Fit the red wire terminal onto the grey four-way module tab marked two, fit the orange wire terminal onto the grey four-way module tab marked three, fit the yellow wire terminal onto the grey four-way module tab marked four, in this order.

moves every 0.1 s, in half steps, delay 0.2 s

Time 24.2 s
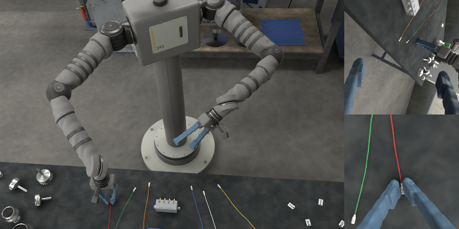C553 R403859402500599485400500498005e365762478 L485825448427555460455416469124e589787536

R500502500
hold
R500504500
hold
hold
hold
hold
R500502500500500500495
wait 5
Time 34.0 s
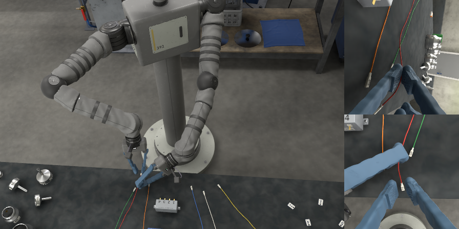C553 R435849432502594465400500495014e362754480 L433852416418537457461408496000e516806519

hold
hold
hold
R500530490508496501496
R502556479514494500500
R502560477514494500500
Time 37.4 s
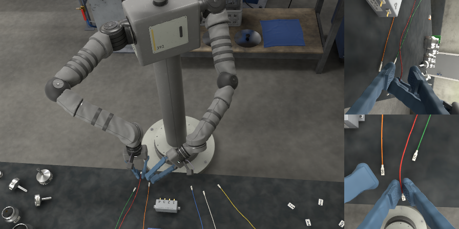C553 R437853428502597474400501499002e367756477 L451846421419538455460408495024e543811523

R530470489516586497500 L632482497500492500500
R530478489517590495500 L631486494500492500500
R531484491515592493500 L632486491
R529488491515594491500 L632488489500494500500
R529492491512594488500 L624488491
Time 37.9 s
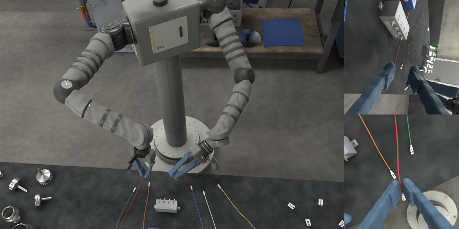C553 R443846425493599487416501554002e378754471 L477843421421537451461408493024e562810529

R531492491510592486500 L612490493500496500500
R529496491509592484500 L591490496
R530496489507592484500 L569492498
R529498489505594483500 L545494500e520492509
R528498487501594482500 Le513494504
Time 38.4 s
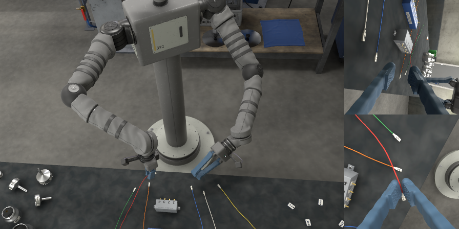C553 R449845424496600497461501592002e383757469 L498841420423537449461408492024e569810533

R528500487499594482500 L510498500
R528500485497594482500
R530502485497592482500
R530502485493592483500
R529504483491594483500
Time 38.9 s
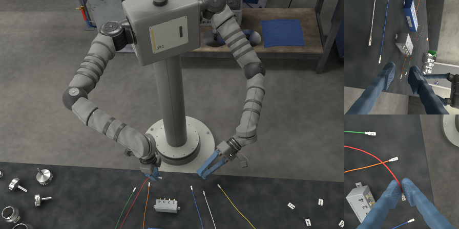C553 R455845421508600496533501594002e382763470 L502840420423537449461408492024e572808534

R529504483489594486500
R529506481487594486500
R529508481486594488500
R529512479484594491500e529514491
R531514478484594493500
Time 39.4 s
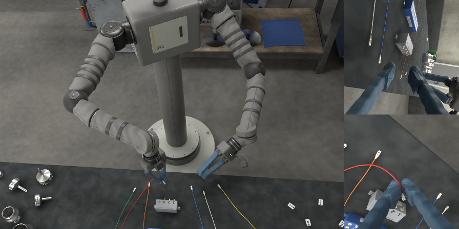C553 R461846417511598482584501554002e382768470 L502840420423537449461408492024e572808534

R532522474483590495500
R533532470483582497500
R531540468487564498500
R523542472492538499500
R513536480496518501500
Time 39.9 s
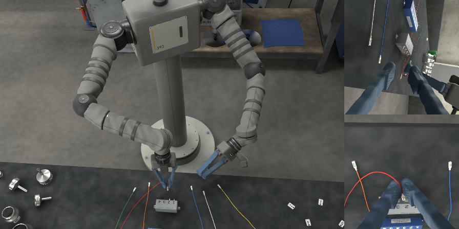C553 R467851412499595468600500498002e394772467 L502840420423537449461408492024e572808534

hold
R501510496
hold
hold
hold
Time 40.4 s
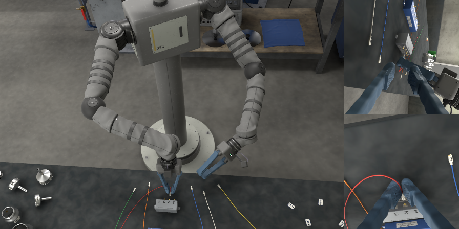C553 R469856409496594467599500490002e398775467 L502840420423537449461408492024e572808534

R499500496
R501500492
R500500488500502500500
R500500486
R498500488
R498500490
R499500492
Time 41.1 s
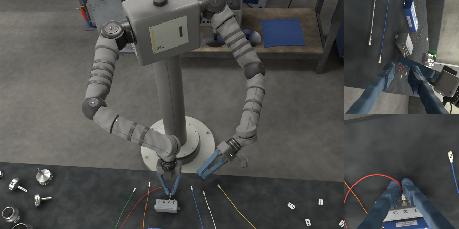C553 R469856407496594467599500489002e399775466 L502840420423537449461408492024e572808534

R499500492
R498500490
R498500488
R500500486
R499500482
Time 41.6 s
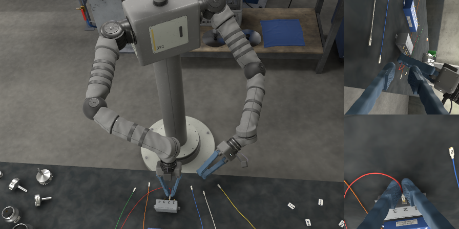C553 R469856406496594467599500489002e400775466 L502840420423537449461408492024e572808534

R496500478
R496500478
R496498478
hold
hold
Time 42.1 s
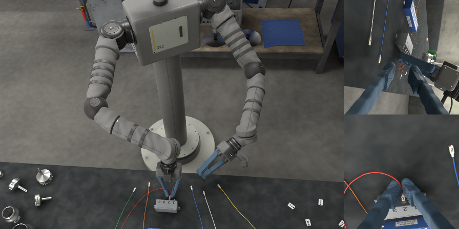C553 R469856405496595468599500489002e401775466 L502840420423537449461408492024e572808534

hold
hold
R499498492
R500498498
R500498502
R501498504
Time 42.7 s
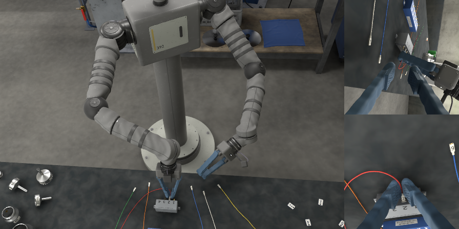C553 R468856404496595468599500489002e401775466 L502840420423537449461408492024e572808534

hold
L500500500
R500498502
R500498500
hold
R500498500500500500510
R500498500500500500503
hold
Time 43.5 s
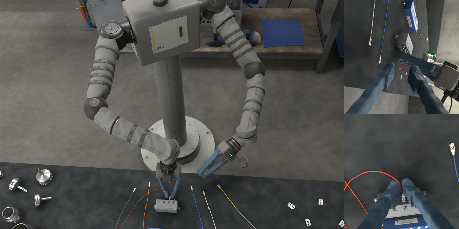C553 R468856404496594467599500489002e400775466 L502840420423537449461408492024e572808534

R500500500
hold
hold
hold
hold
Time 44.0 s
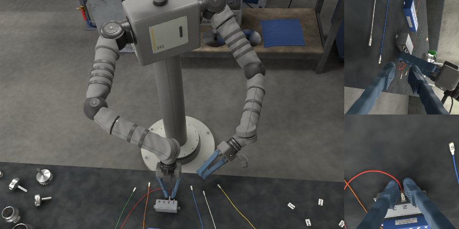C553 R468855404496594467599500489008e400775466 L502840420423537449461408492024e572808534

R500490502
R501478504500498500503
R498466511502492500500
R493464516502482500500
R485466519506458499500
R481472522510434500500
R477480522514416502500
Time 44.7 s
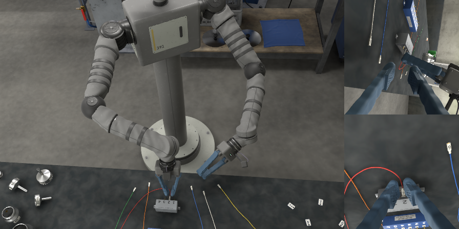C553 R468851406498595468600500495009e396772467 L502840420423537449461408492024e572808534

R477486520515406504500
R477490518513404506500
R476492516514402508500
R478496516512402508500
R478498516512402510500
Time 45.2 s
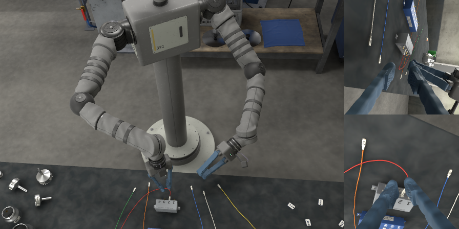C553 R463847410512597480585501552011e387768469 L502840420423537449461408492024e572808534

R476498514510402510500
R476498514508402513500
R476500514504402513500
R476500512502402514500
R476502512501404516500
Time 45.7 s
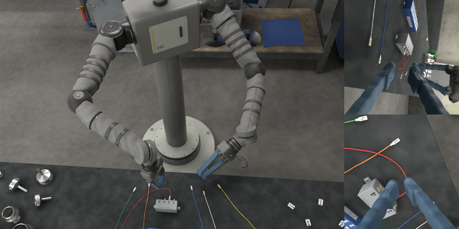C553 R459846413513599494539500592011e387765468 L502840420423537449461408492024e572808534

R475502510499404516500
R475504510496404515500
R475504510496402515500
R475506510494402513500
R475506508492402514500
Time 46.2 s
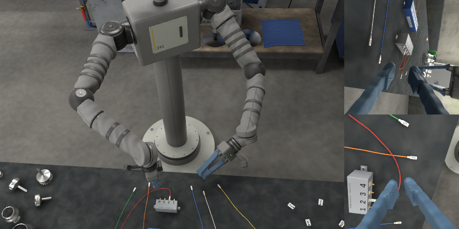C553 R454847415504600500472501596011e390761467 L502840420423537449461408492024e572808534

R473510509490404512500
R475510506488404510500
R475516508487404508500
R475518508487406506500
R477526508489422504500
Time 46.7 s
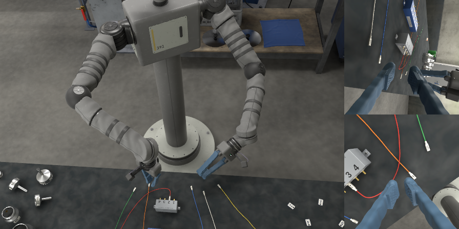C553 R449848417496600494418500557011e387758468 L502840420423537449461408492024e572808534

R481530507492444503500
R487526504496468501500
hold
hold
R500502500500498500500
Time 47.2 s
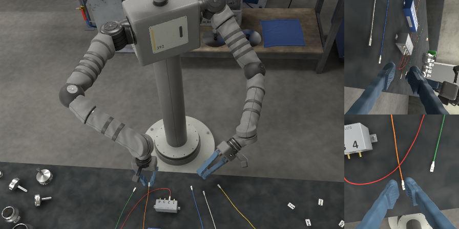C553 R445854419499599485400500508011e380759471 L502840420423537449461408492024e572808534

hold
hold
R500506502500500500503
R500512502500500500503
R502518502500500500503
R502520500500500500495
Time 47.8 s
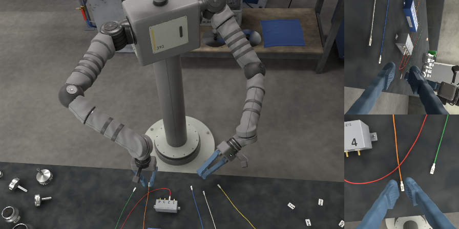C553 R444855419499599485400500507014e380759471 L502840420423537449461408492024e572808534

R502520500
R500516500
R500510500
hold
R500502500
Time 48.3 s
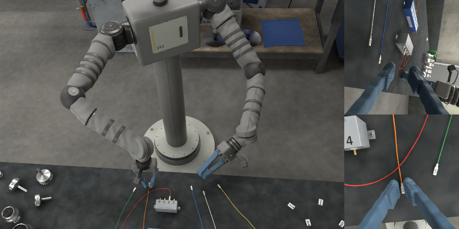C553 R445858419499599485400500507008e381761470 L502840420423537449461408492024e572808534

hold
R500500500500500500503
R500500500500500500503
R500504500500500500503
R500506500500500500503
R500508500500500500503
R500508500500500500497
hold
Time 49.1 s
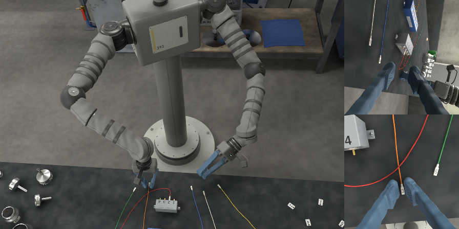C553 R445859419499599485400500507011e381761470 L502840420423537449461408492024e572808534

hold
R500504500500500500495
hold
hold
hold
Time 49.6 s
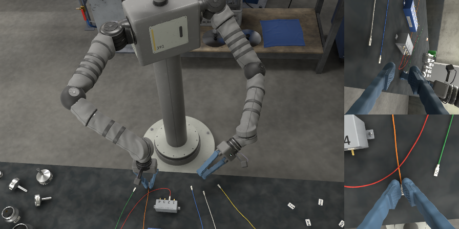C553 R445859419499599485400500507000e381762470 L502840420423537449461408492024e572808534

hold
hold
R500502500500500500509
R500500500
R500498500
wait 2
R500500500
